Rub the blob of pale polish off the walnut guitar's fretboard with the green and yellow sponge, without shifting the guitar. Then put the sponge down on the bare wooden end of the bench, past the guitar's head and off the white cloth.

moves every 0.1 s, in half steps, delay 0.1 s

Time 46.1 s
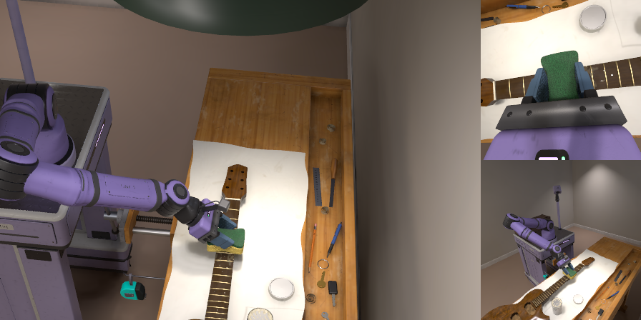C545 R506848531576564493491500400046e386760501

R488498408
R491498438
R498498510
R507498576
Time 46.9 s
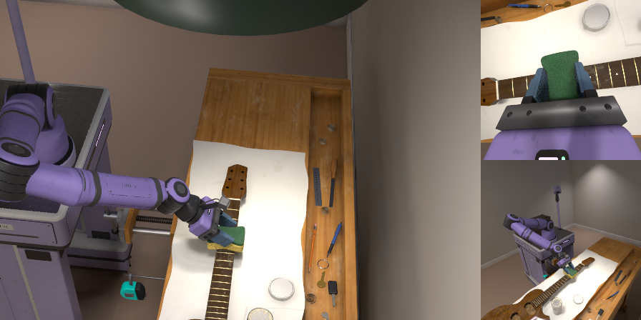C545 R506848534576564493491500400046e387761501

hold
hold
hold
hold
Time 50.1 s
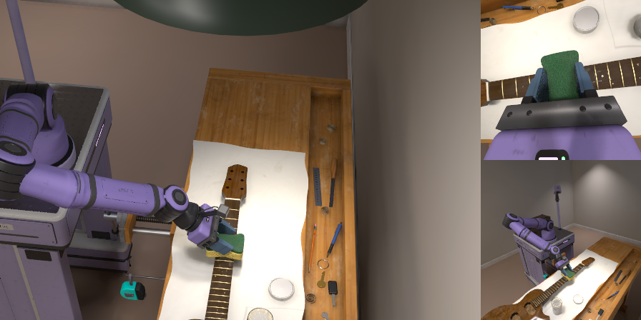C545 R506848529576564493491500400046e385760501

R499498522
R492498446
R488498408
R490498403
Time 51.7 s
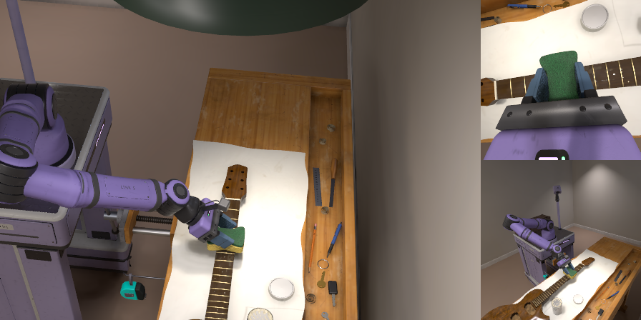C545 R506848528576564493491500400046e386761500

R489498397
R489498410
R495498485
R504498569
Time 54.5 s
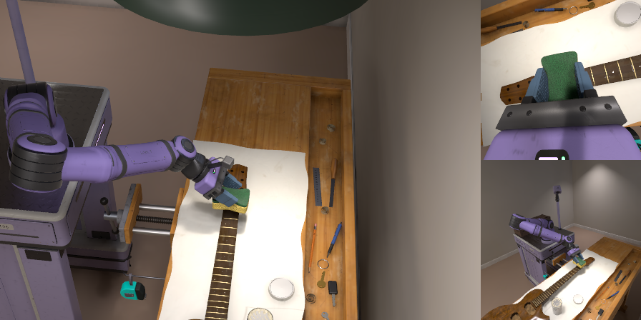C545 R509840560576563487483500401045e402759505

R498496505
R498496505500500500500
hold
hold
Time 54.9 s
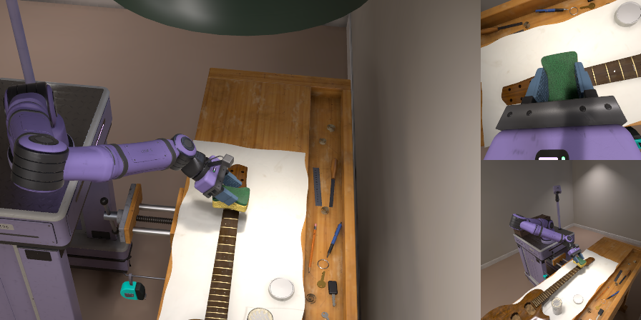C545 R509840561577563486483500402045e403759506

hold
hold
R498498501
R497498499
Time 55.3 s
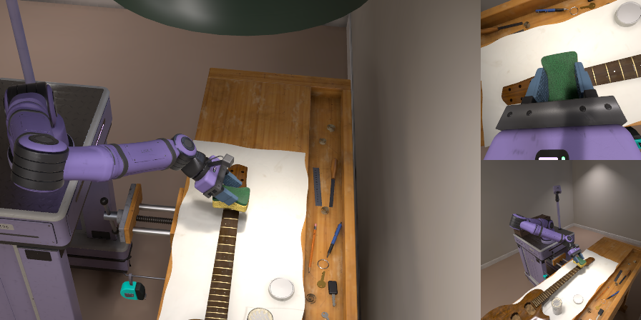C545 R509840561577563487483500402045e403759506

hold
hold
hold
R501498526500498500500e516508501
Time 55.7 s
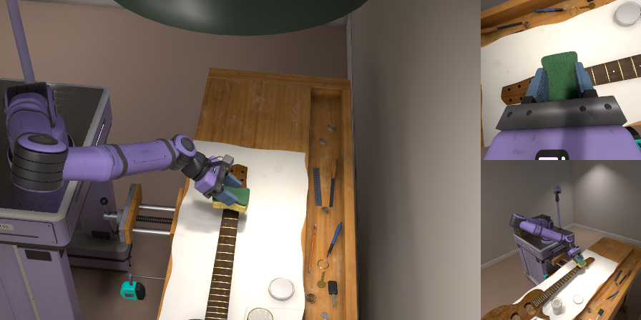C545 R509840560577563487483500402045e402759506

R506498555500494500500e536510510
R510500583500492500500e558508519
R513500598498492501500e573508528
R513500609498490501500e581510535
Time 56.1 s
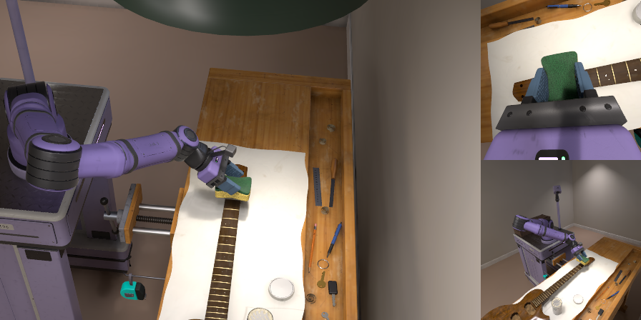C545 R510840574577563490487500401045e410760508

R513500609500488500500e580508540
R513502609500488500500e580510544
R514502610500488500500e583512550
R515502612501490502500e584512556
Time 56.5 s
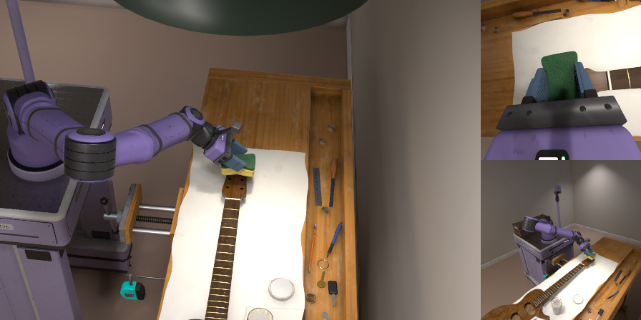C545 R514841597577563496495500400045e427762516

R514502610501490502500e581512559
R513502609500490500500e575514562
R514504610500488500500e575518566
R515508608500490500500e572520568
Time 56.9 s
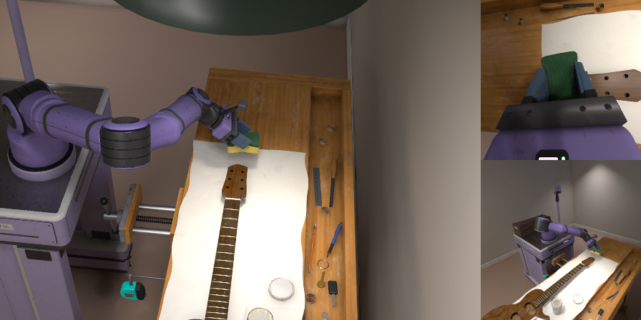C545 R517842621577564503503500400045e445765529

R512510607500490500500e569522572
R513512609500490500500e566524575
R513514604499490498500e561526578
R512516607499490498500e557528579
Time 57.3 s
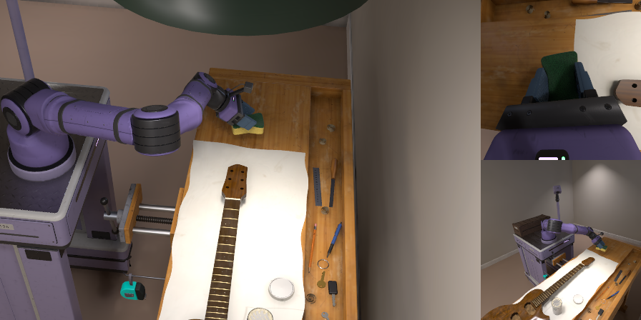C545 R520845644576564508511500401045e460770545

R513518609502490499500e554530583
R513520604502492499500e547532582
R512524601500492500500e543534583
R509536591500492500500e538542577
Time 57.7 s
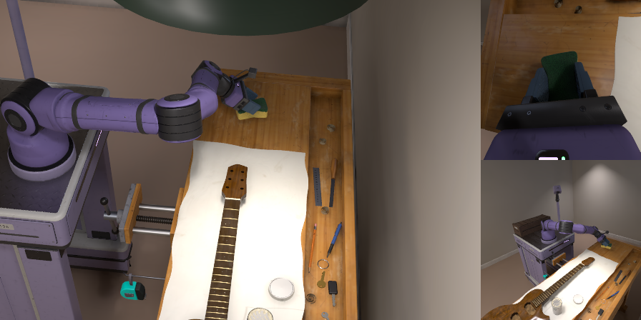C545 R524849668576564513517500401045e472776564

R508548578500494500500e532548569
R505546548e522542547
R501538526500498500500e515534526
R500522509e507520510
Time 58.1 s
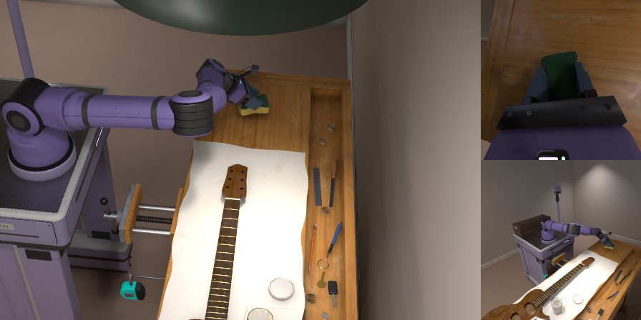C545 R525859682575564516521500402045e479785578

R497508504e502510504
R496502502
hold
hold
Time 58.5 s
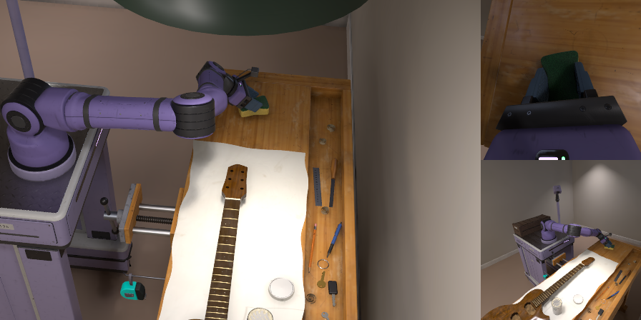C545 R525862683575564516521500402046e480788580

hold
R498500501500500500540
R498500501500500500540
R500498500500500500540
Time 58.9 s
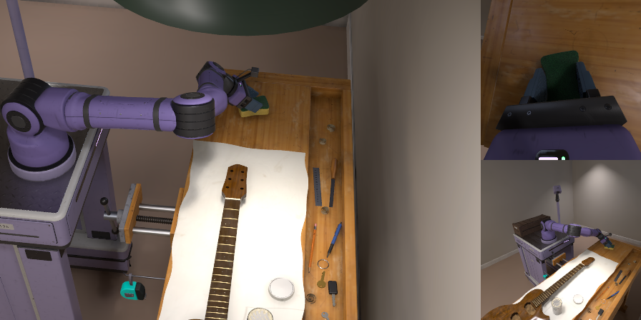C545 R525862683575564516521500402060e480788580

hold
hold
hold
R493484499500500500503
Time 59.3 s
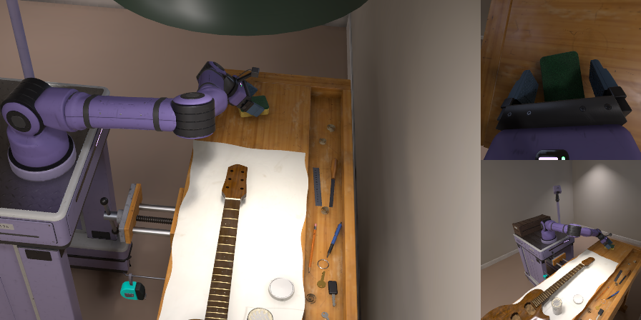C545 R526862683575564516521500402090e480788580

R486456498e492470493
R474432497e488454488
R461420492e482442484
R456426490499500503500e481442483
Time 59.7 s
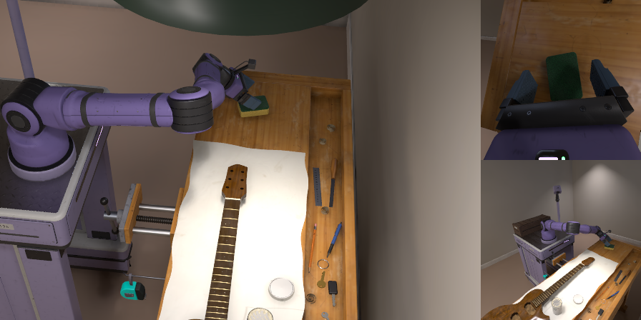C545 R521852682575564516521500402093e478782578

R461440492e483454488
R471460496
R488482499
hold
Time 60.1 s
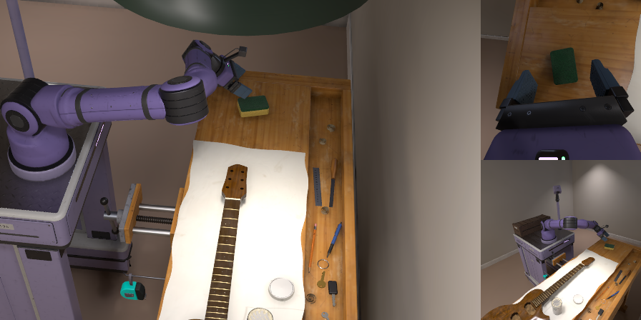C545 R514841680574565516521500402093e474771575

R498498501
hold
hold
hold
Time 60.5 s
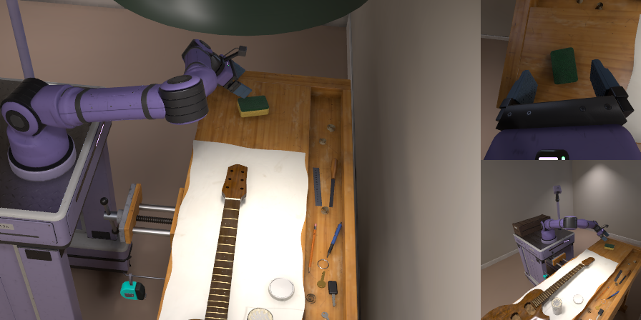C545 R514840681574565516521500402093e474771575

hold
hold
hold
hold
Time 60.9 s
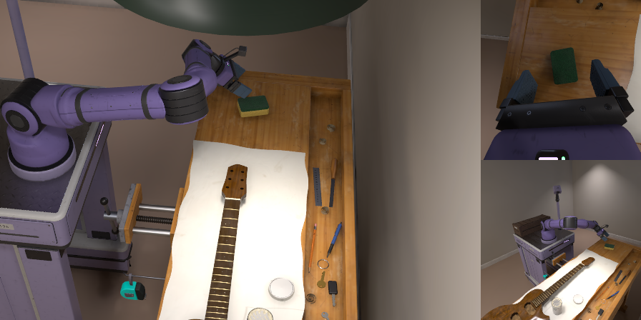C545 R514841681574565516521500402093e474771575

hold
hold
hold
hold
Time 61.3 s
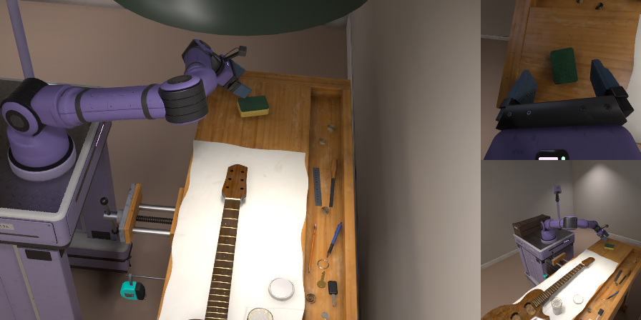C545 R514841681574565516521500402093e474771575

hold
hold
hold
hold
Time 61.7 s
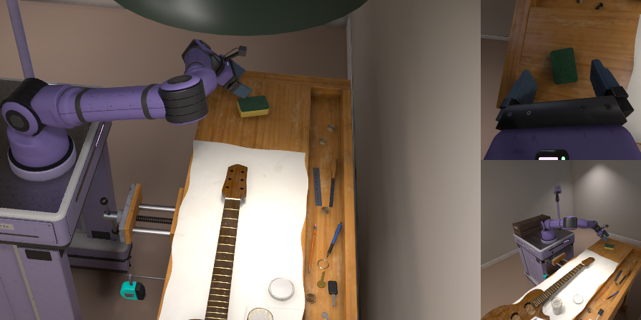C545 R514841681574565516521500402093e474771575

done
